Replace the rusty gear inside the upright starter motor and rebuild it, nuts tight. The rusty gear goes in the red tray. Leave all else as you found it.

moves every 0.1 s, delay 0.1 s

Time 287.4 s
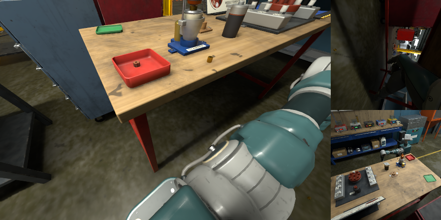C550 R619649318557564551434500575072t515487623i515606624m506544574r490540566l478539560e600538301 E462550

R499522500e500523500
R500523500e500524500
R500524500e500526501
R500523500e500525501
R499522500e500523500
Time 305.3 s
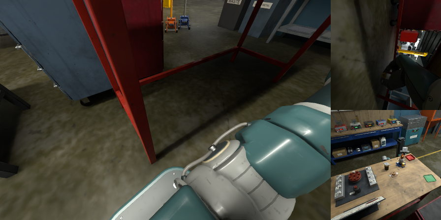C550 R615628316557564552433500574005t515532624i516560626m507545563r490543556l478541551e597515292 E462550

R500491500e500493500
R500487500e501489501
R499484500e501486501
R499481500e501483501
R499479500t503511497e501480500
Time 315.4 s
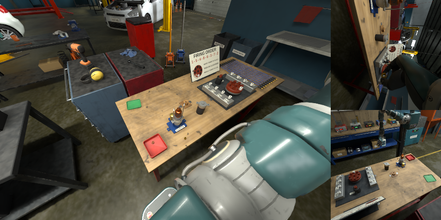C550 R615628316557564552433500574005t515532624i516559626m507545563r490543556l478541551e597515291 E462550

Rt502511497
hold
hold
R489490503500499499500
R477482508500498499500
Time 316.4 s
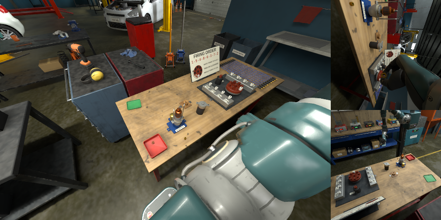C550 R598619323554564554429501570005t515532624i516559626m507545563r490543556l478541551e590504288 E462550

R446488522494495505500
R446489522492495508500e482482499
R446489523490495509500
R448490523487495511500t503511497
R452491522485496512500
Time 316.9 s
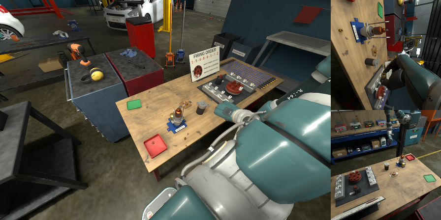C550 R571614334543575550423501564005t515532624i516559626m507545563r490543556l478541551e582494287 E462550

R458492520485497513500
R462493517484497513500e509504494
R467494516484497513500e519512494
R471495514484497513500
R473496513484498513500
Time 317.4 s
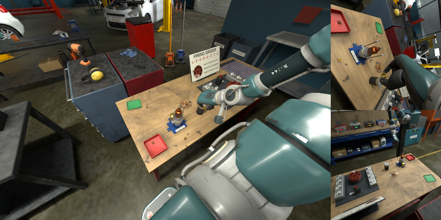C550 R551611344523593529419502559005t517532624i516559626m507545563r490543556l478541551e581492284 E462550

R475496512483498512500
R476497511483498512500
R477498511483498512500
R478498510483498512500t500511497
R480499510483498511500
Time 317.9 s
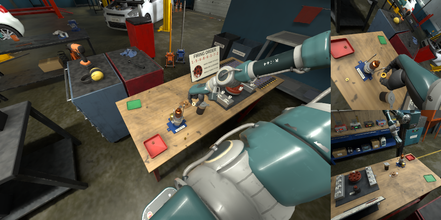C550 R538610349503600501416501555005t517532624i516559626m507545563r490543556l478541551e594507287 E462550

R481499510483498511500
R482500509483499511500e507539523
R483501509483499511500
R484502509483499511500
R485504508483499511500
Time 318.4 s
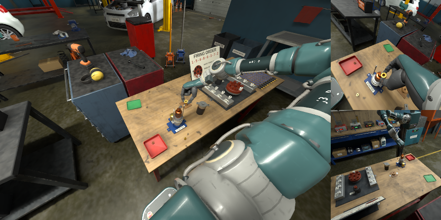C550 R527611354483593469414502552005t516532624i516559626m507545563r490543556l478541551e598529299 E462550

R486504507484499510500
R489507505486499509500
R493509503489499507500
R497515501
R499518499498500501500
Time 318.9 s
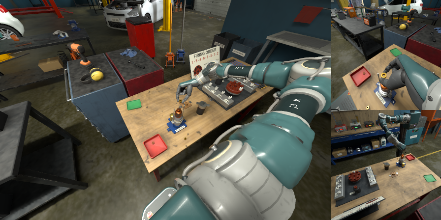C550 R521613356471580448413501550005t516532624i516559626m507545563r490543556l478541551e597544306 E462550

R499514498
hold
hold
hold
hold
hold
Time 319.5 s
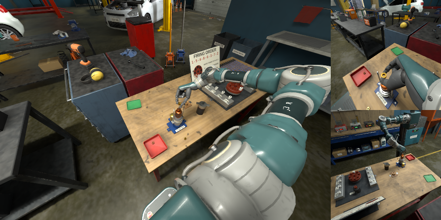C550 R521618357470579446413502550005t516532624i516559626m507545563r490543556l478541551e596549307 E462550

R500499497
hold
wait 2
R500502499
R500505500
R500507501500500501500
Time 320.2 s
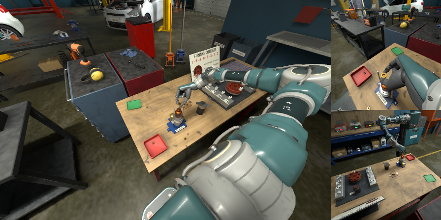C550 R521619356471579446413501550005t516532624i516559626m507545563r490543556l478541551e596548307 E462550

R500507501
R500507499
R500507498
R500507498
R500506499
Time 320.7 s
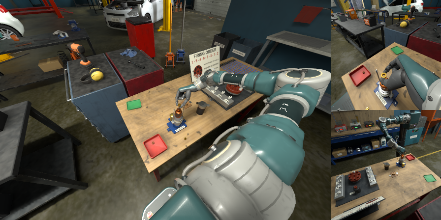C550 R521623357470579446413501550005t516532624i516559626m507545563r490543556l478541551e596552308 E462550

R500504499
hold
hold
R499499498
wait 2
R499499498
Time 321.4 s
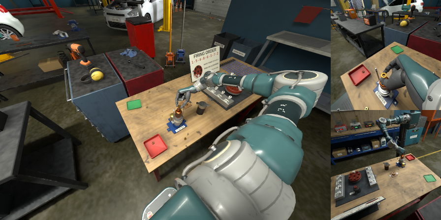C550 R521625357470579446413501550005t516532624i516559626m507545563r490543556l478541551e596553308 E462550

R499500498
R499502498
R500503498
R500504498
R500504498
R500504498
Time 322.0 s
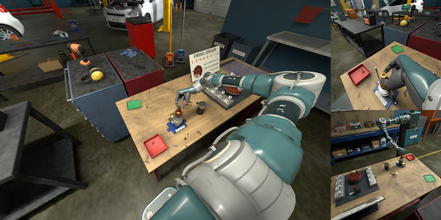C550 R521626357470579446413501550005t516532624i516559626m507545563r490543556l478541551e596554309 E462550

R500503499
R500503499
R499503499
R500503498
R500503498
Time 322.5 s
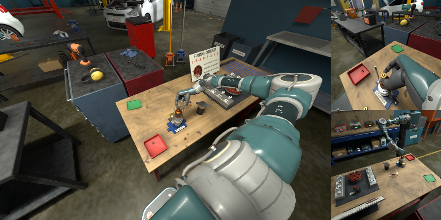C550 R521628357470579446413501550005t516532624i516559626m507545563r490543556l478541551e595556309 E462550

R500502498
hold
hold
hold
Rt501505499i500494498
Rt501500500i500499500
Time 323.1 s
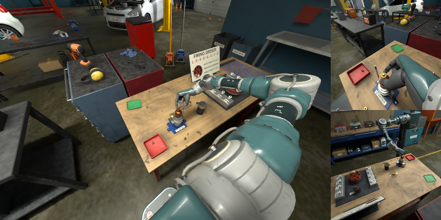C550 R521629357470579446413501550005t516532624i516559626m507545563r490543556l478541551e595556309 E462550

Rt500499500i500501500
Rt500499500i500502500
Rt500498500i500502500
Rt500498500i500503500
Rt500496500i500505500m500499504r500499504l500499503
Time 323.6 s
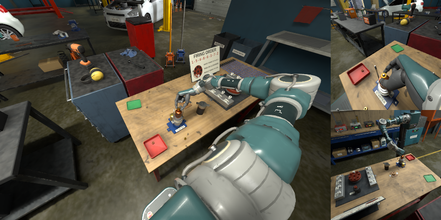C550 R521629357470579446413501550009t516529625i516562626m507545563r490543556l478541551e595556309 E462550

Rt499498500
Ri499503500m500499508r500498507l501498506
Rl500499503
R500496498r500500504
R500491498m499500502r500500502l500500502
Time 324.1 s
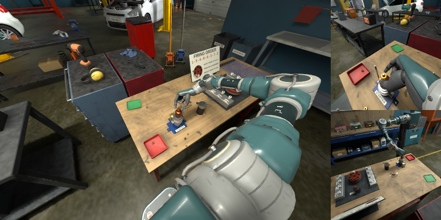C550 R521629357470579446413501550013t515527625i515567626m507543571r490541563l478539556e595556309 E462550

R500486498m499500502r500500502
R499483499m500500502
R499478499500502500500m500500502r500500502l500500502
R500473498500505500500r500499501
R506473501501515500500l501500501
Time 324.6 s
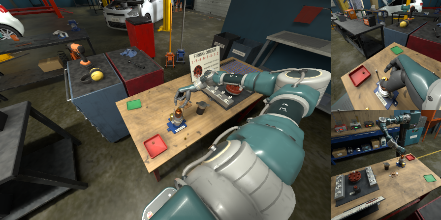C550 R521621357469579447414501551013t515527625i515567626m506543573r490541566l478539559e596552308 E462550

R515482505501530501500l501500501
R526493511501543500500
R535501515501548500500
R541507519501548499500
R544512522501546497500
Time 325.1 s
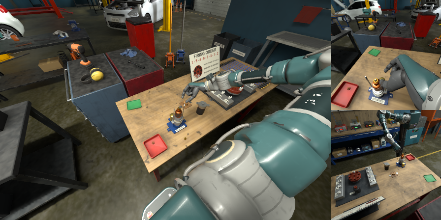C550 R531616364444579474458500591013t515527625i515567626m506543574r490540566l479539560e599529298 E462550

R546516524501540494500
R544518525501532491500
R541520527500523488500
R537522528499515484500
R531523526498509481500
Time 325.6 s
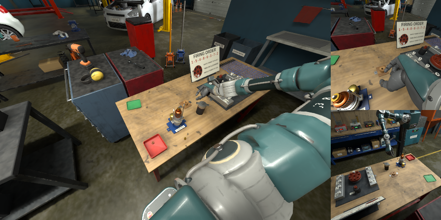C550 R553625378451587506514501599013t515527625i515567626m506543574r490540566l479539560e602528293 E462550

R524524521497504479500e474496534
R518524517497502479500e475502533
R513526514496501478500e476508532
R508529510495501476500
R504527505495500479500
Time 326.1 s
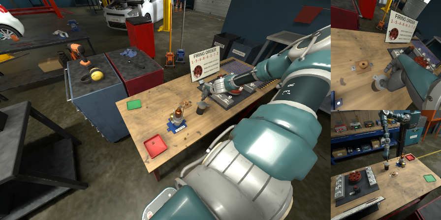C550 R566638387485599503521500598013t515527625i515567626m506543574r490540566l479539560e590527308 E462550

R501516501
R500504499500500496500
hold
hold
hold
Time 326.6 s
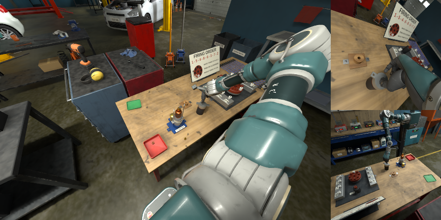C550 R568644388501600500521500598013t515527625i515567626m506543574r490540566l479539560e585531315 E462550

Rt500497501i500505501m500500504r500500501
Rt499486502i500517502m499503519r500497509l500500502
Rt500472501i501529500m498523541r498510538l501499522
Rt500467498i504531498m497548546r496541553l497520545
Rt501474496i504522496m499559531r496560544l491553543
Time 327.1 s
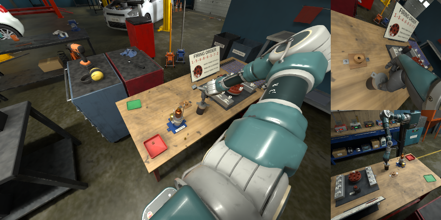C550 R568644388500600500521500598048t515508627i516589627m505553605r490540591l480537573e585531315 E462550

Ri505511498m500538511r499553519l492563520
Ri503504499m501521500r501532502l495542500
Rr501515498l500520493
hold
Rl501505498
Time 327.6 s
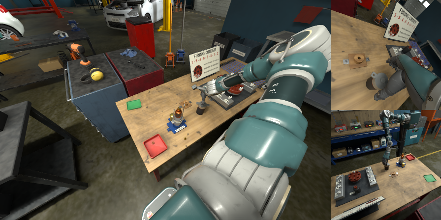C550 R568644388500600500521500598096t515488623i521606624m504605625r488605622l471601604e585531315 E462550

hold
hold
hold
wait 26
R505510495500502501500t500509501i500493501m500496500r500497500l500497502
R510522493500504501500t500511501i500491501m500490500r500491500l500493504
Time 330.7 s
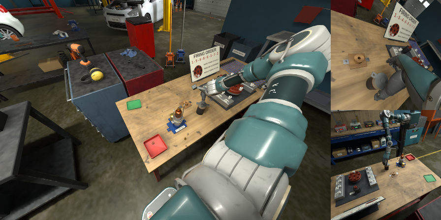C550 R568644388500600500521500598096t515488623i521606624m504606625r487606622l472603603e585531315 E462550

R510532493t499510501i500492501m500488500r500488500l500496502
R506534496501502500500t499505500i500494500m500494500r500495500l500496502
R503532497t500504500i500498500m499500500r500496500l500497501
R502526497t500501500i500497500m500498500r500498500
R502518498i500499500m500498500
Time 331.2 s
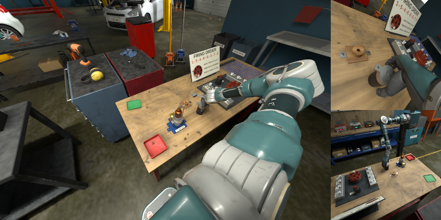C550 R571660386500600500525500597080t515501624i521594625m504596625r488596622l472595607e592549312 E462550

R501513498l500499501
R500507498l500498501
Rl500499501
Rl500501500
hold
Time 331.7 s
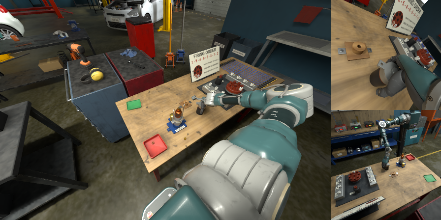C550 R571665386500600500525500597079t515500624i521593625m504594625r488594622l472594608e597563306 E462550

hold
hold
hold
R500498497
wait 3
R500498498
R499498499
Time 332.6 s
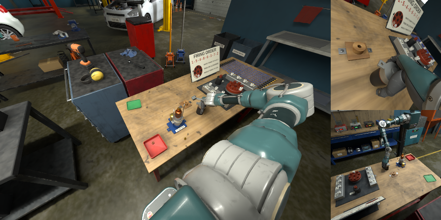C550 R571665386500600500525500597079t515500624i521593625m504594625r488594622l472595607e597562306 E462550

hold
hold
hold
Rt500508500i500494500m500494500r500494500l500497501
Rt500513500i500489500m500489500r500489500l500491502
Rt500514500i500488500m500488500r500488500l500490502
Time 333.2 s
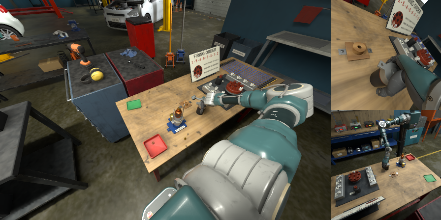C550 R571665386500600500525500597072t515504624i521590625m504591625r488591622l472593608e597562306 E462550

Rt500513500i500488500m500488500r500488500l500488501
Rt500500501i500493500l500493500
Rt501513500m500499500r500497500l500497500
Rt502532494i499486498m500496499
Rt505550483i499477495m500491497r500501500
R500497498i499475495m500489497
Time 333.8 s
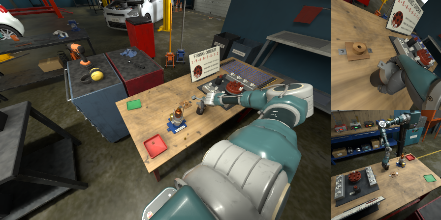C550 R571665386500600500525500597054t515513625i521581626m504581625r488578622l472580609e597562306 E462550

R500494499t505547482i499469493m500483496r500498500l500497500
R499490499t504545483i499467493m501481496r500496500l500496500
R498485499e490472514
R496480498500499500500e481457521
R496472497500497500500e476450522
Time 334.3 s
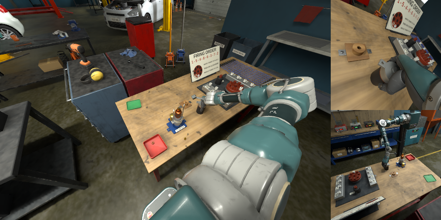C550 R571662386500600500525500597051t515516624i520583625m504582625r488575622l472577609e595556308 E462550

R496462497500494500500e477447515
R496451495500490500500e480443505
R493445491500487499500e481442498
R487442487500485499500e482443491
R480443484500485499500e483448487
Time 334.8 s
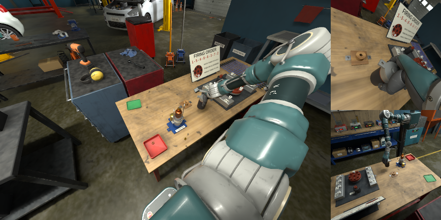C550 R569644385500600500513500599051t515516625i520583625m504582625r488574622l472577609e585529313 E462550

R474447481499485500500e483453484
R469451479499484500500e483458484
R465456476500484500500e482462483
R461460474500484500500
R458466472499484500500
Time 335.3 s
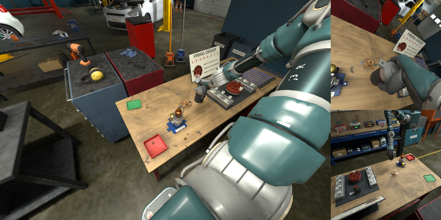C550 R554617375500600500483500599051t515516625i520583625m504582625r488574622l472577609e576501302 E462550

R456470471500484500500
R454474470500484500500
R452479469500484500500
R452485469499485500500t503546483i500468493m501482496
R458495473499487500500
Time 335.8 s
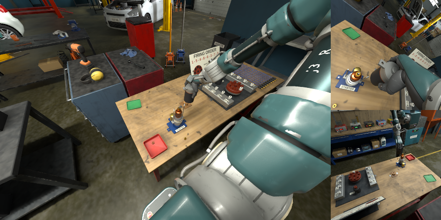C550 R534605363500600500460500591051t515516625i520583625m504582625r488574622l472577609e570492296 E462550

R470506480500490500500
R483510488500493500500
hold
R499500498
hold
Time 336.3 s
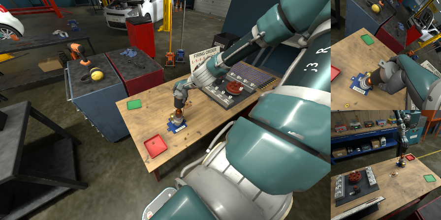C550 R521607355501600500446501584051t514516625i521583626m504583626r488574622l472577609e569492298 E462550

hold
hold
hold
R499499499
R499499499
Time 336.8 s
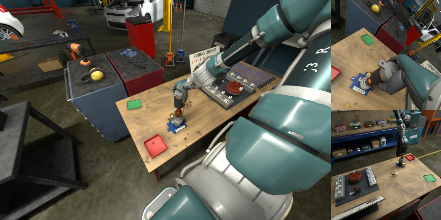C550 R521607355501600500446501584051t514516625i521583626m504583626r488574622l472577609e569493298 E462550

hold
hold
hold
R504499497500500501500
R507502496
R506512496500499501500
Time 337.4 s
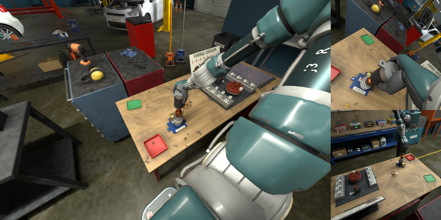C550 R522607355500600500446500584051t514516625i521583626m504583626r488574622l472577609e570493298 E462550

R503523498
R500531499
R500532500t505546482
R500528498
R500523497e510528513
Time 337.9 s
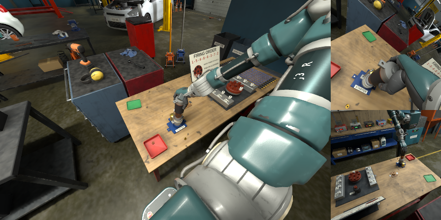C550 R523621355500600499445500583051t514516624i521583626m504583626r488574622l472577609e578505305 E462550

R500517497e508521509
R500512498e505516507
R500506499e503510504
Re501503501
R499498498
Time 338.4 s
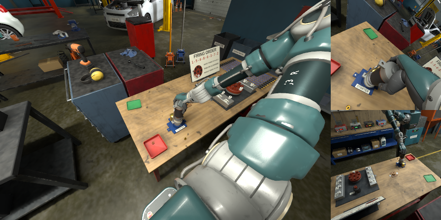C550 R523629355499600500445500583051t514516624i521583626m504583626r488574622l472577609e582515309 E462550

hold
hold
hold
R499501499
R499503499
R499504499500501500500
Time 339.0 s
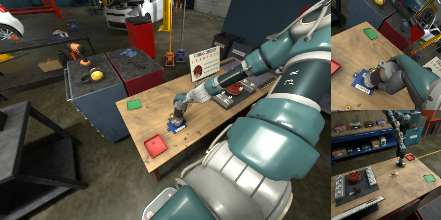C550 R523629355499600499445500583051t514516624i521583626m504583626r488574622l472577609e582516310 E462550

R499503499
R499503499t506546482
R499502499
R500502499
R500502498
